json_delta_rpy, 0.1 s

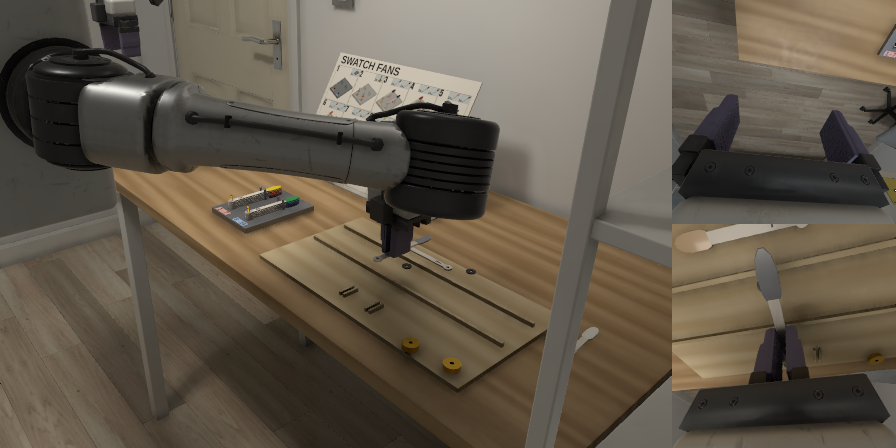R 479 -271 72, 0 0 -100, 2 -100 0, 9. L 332 442 304, 0 0 -100, 0 -100 0, 94. Base. Camera -146 -890 538, 56 70 -44, 78 -63 0

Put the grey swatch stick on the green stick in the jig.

{"right": {"position": {"x": -2.3, "y": 26.3, "z": 0.9}, "grip": 0.00}}
